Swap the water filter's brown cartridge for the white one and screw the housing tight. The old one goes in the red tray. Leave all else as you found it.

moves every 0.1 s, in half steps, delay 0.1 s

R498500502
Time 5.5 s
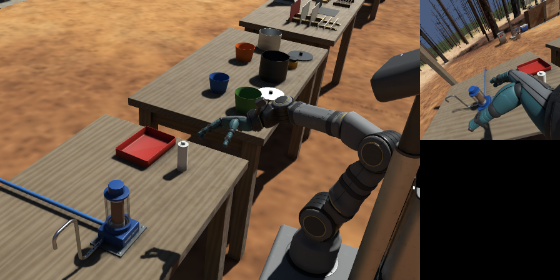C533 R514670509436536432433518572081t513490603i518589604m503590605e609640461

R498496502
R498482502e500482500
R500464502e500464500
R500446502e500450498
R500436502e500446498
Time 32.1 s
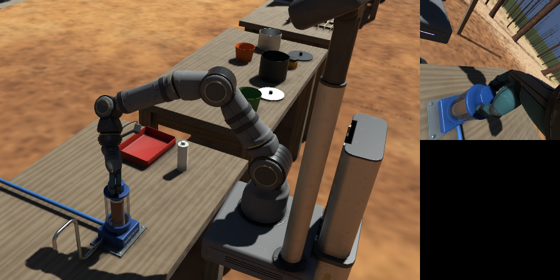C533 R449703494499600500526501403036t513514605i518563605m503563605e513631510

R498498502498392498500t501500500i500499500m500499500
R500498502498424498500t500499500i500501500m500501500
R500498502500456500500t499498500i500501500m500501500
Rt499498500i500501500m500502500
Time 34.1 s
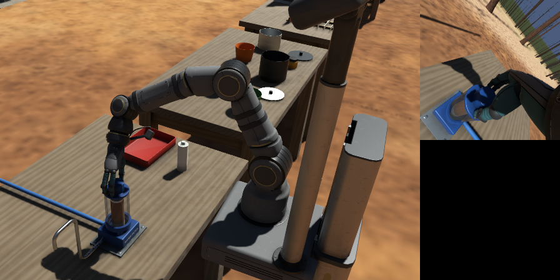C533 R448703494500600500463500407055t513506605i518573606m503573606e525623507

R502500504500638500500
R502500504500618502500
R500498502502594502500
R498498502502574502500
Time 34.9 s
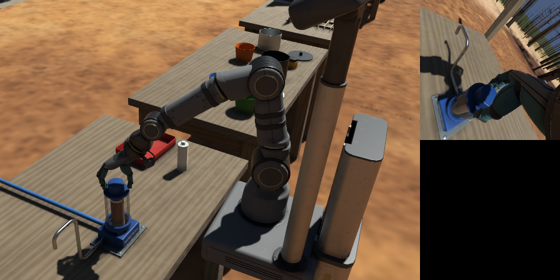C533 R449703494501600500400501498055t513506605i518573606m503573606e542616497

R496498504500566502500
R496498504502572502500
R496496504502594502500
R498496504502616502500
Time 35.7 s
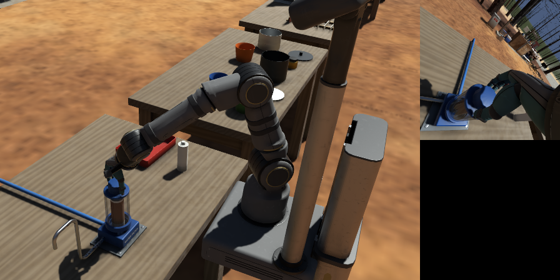C533 R448703494500600499449501586055t513506605i518573606m503573606e531619490

R502500502502642500500
R502500500502642498500
R502500500500642498500
R502500500500636498500t500502500i500498500m501496500
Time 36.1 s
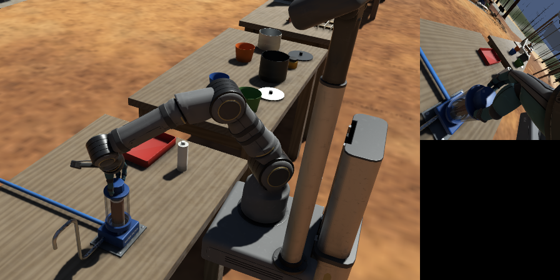C533 R448703494499600500527500596055t513506605i518573606m503573606e516628485

R502498500500616498500t500508500i500492500m501491500
R500498502500584498500t500511500i500489500m500488500
R500498502500530500500t500511500i500489500m500492500
R500498502500476500500t500503500i500495500m500494500
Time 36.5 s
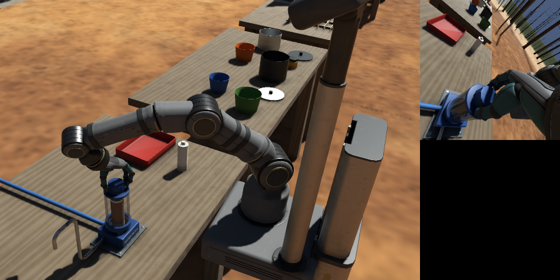C533 R448703494500600500582500558043t513511605i518567606m504566606e504639485

R502498502500424502500t501507499i499495499m500496499
R502498502500388500500t502522495i499485497m500491497
R500498502500368500500t503536487i499476492m500487495
R500496502500360500500t503538485i500475492m501487495
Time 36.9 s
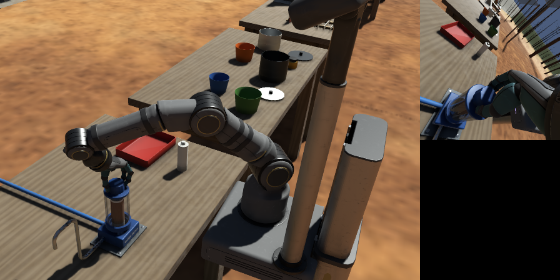C533 R448703494500600500563500578037t514513605i517564605m503563606e509635484

R500496502500358500500t503540484i499473491m501484495
R500496502500358500500i499473491
R500496502500358500500t502539484i499474491m501485495
R502496502500358500500t501535487i501477493m501487496
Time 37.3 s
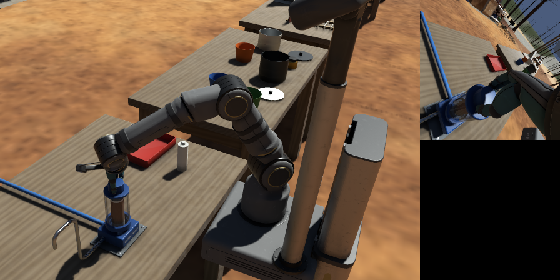C533 R448703494500600500489500599036t514514605i516563605m503562605e523623486

R502496502500358500500t500530491i500480495m501489497
R502496502500364500500t499526493i499483496m501490497
R502496502500384500500t499522495i499486497m501491498
R502496502500408502500t498519496i499487498m501492498
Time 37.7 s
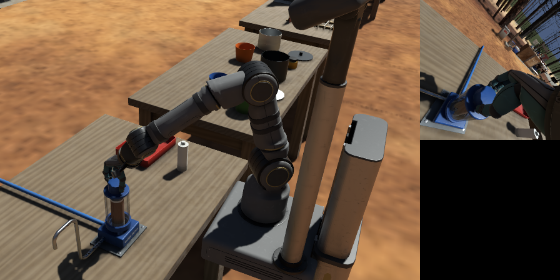C533 R448703494501600500421501561036t514514605i518563605m503562606e538617493

R502496502498424502500t498517496
R502496502498432500500t498518496
R500496504498434500500t499521495i499483496m500489497
R500496504500436500500t500527492i499479494m501486496
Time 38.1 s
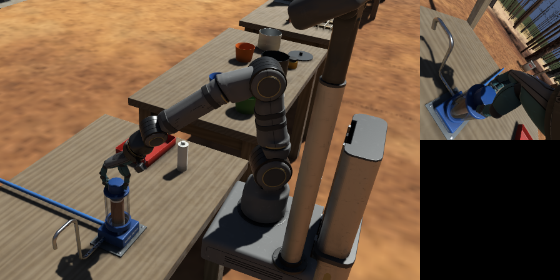C533 R449702494501600500401501516037t513515604i518565606m503564606e542616496

R500496504498436500500t501530490i499477493m501485495
R500496504498436500500t501531490i499477493
R500496502496426500500
R500494502496402500500
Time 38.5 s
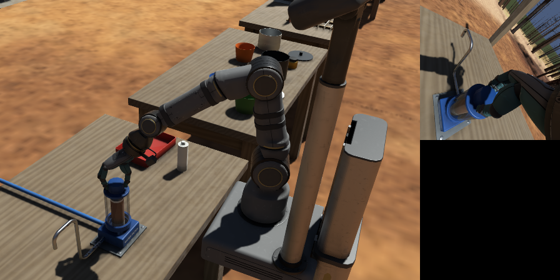C533 R448702494501600502402501480036t513515604i518564606m504563606e541616497

R500494502496380500500t501529491m500486496
R500494502494364500500t501528492i499479495m500487496
R500492502494358500500t501527492i499481495
R500492502494358500500t500525493i499482496m501488497
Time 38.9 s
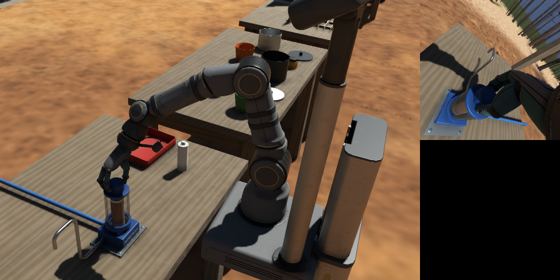C533 R449702494500600502431502428036t513515605i519563605m503563606e533619502

R500492502496358500500t500524494i498483496m501489497
R500492502498358500500t500522494i498484496m501490497
R500494504498358500500t501522495i499485497
R500498504500358498500t502521495i499486497
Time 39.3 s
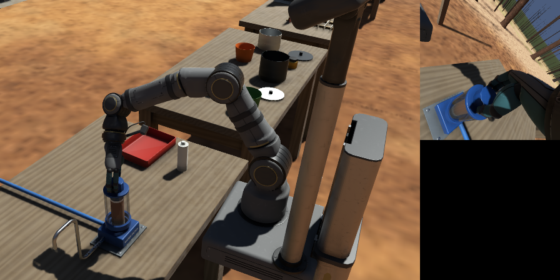C533 R448702494500600501505501400036t512514605i518563605m503563606e517628509

R500498504500370498500t502524494i499484496
R500498502500390498500t502526493m500489497
R500496500498422498500t502527492i499483495
R500496500500454500500t503529492i499482495m500488496
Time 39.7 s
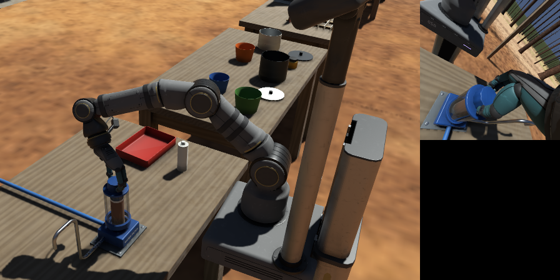C533 R448701494500600500571500430036t512514605i518563605m504563606e504639508

R502498500500480500500
hold
hold
hold
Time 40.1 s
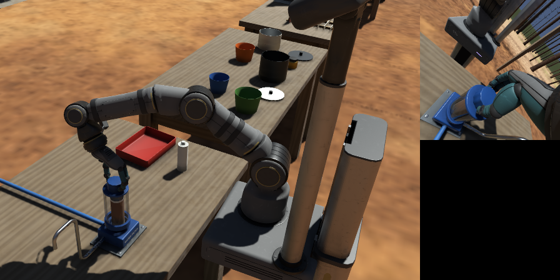C533 R448701494500600500584500446036t512514605i518562605m503562605e502642507

R500480500500520500500t503528493m501489497
R500460500500540500500e520476503
R500440502500562500500e534460506
R502428502500574500500e546450507
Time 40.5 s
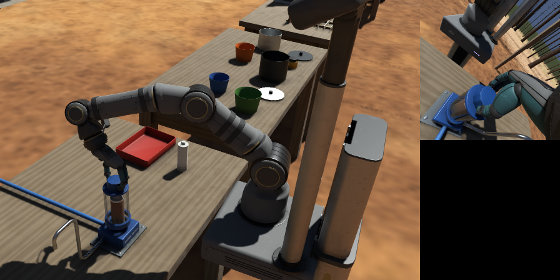C533 R448699494500600500579500439036t512514605i518562605m503562606e503641507

R502420502498582500500t502527493i499483496m501490497
R502418502498584500500
R500418502500586500500
R500420502500586500500
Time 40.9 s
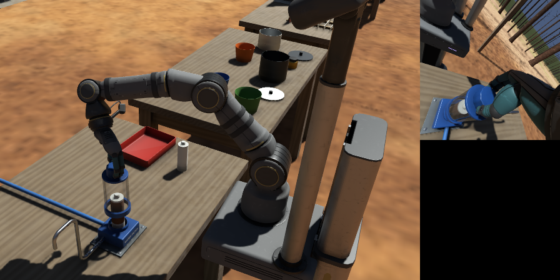C533 R448687494500600500546500411036t512514605i518562605m503562606e511632508

R502422498500586500500
R505424490500584500500
R510436467500582500500t502526493i499484496
R515452441500578500500
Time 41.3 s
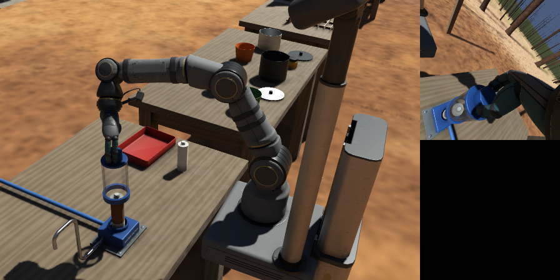C533 R449673493500600501493501400036t512514605i518562605m503562606e526622505

R521482409498560502500
R526510389498540502500
R529542385
R526564393500508500500
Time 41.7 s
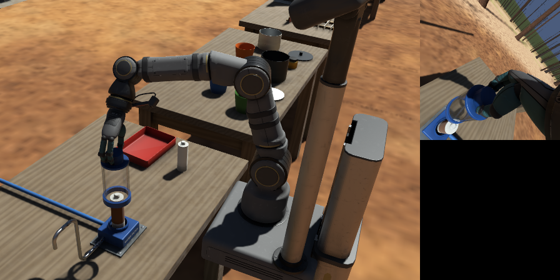C533 R451670481500600500463500407036t512514605i518563605m503562606e536617500

R523584409
R518598429
R515606449
R510608465
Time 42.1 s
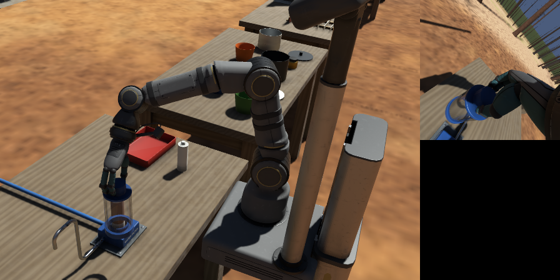C533 R455683465500600500459500409036t512514605i518563605m503562606e539616497

R507608476
R505606484
R504598492
R502582496
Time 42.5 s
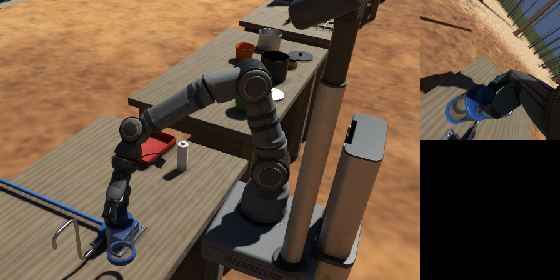C533 R456701460500600500459500409036t512514605i518563605m503562606e533618497

R502554500
hold
hold
hold
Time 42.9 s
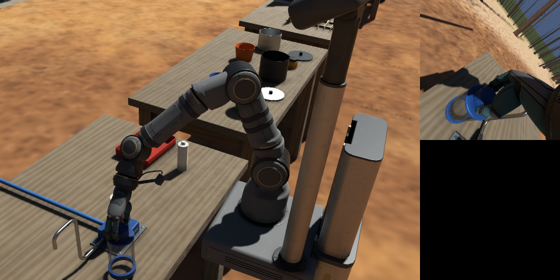C533 R457712459500600500459500409036t512514605i518563605m503562606e528620498

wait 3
R500496502
hold
hold
R500504502
R500512502
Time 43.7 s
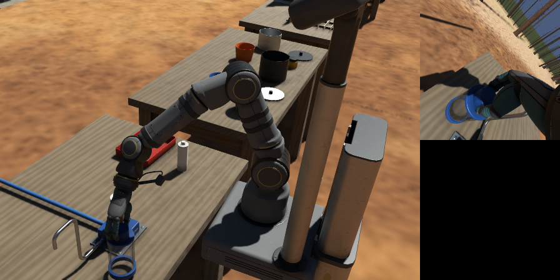C533 R457712459500600500460500409036t512514605i518563605m503562606e527620498

R500518502
R500520502t502520496i499488498m500492498
Rt501507499i500496499m500497499
R500506500t500499500i500501500m500501500
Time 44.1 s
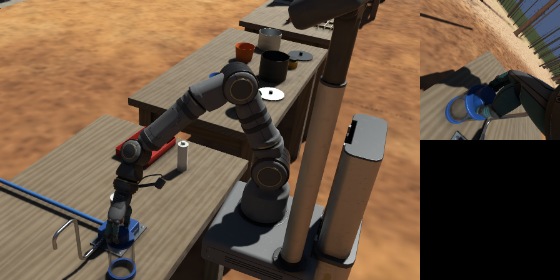C533 R457715459500600500460500409037t513513605i518563606m503562606e526621498

Ri500501500m500501500
Rt499498500i500502500m500502500
Rt500498500i500502500m500502500
Rt500495500i500505500m500506500
Rt500492500i500510500m500510500
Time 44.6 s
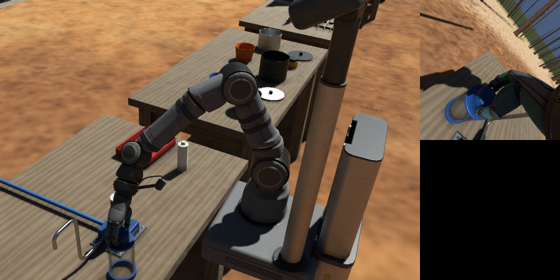C533 R457716459500600500460500409042t513511605i518565606m503565606e525621498

Ri500508500
Rt500496500
Rt500499500
hold
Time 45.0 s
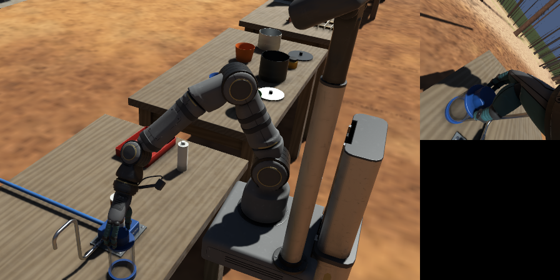C533 R457715459500600500460500409058t512504605i518574606m503574606e525621498

Rt500501500
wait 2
R500478504t500500499i500501500
R500456508
R498442534504500508500t500499500
R496442564509502519500
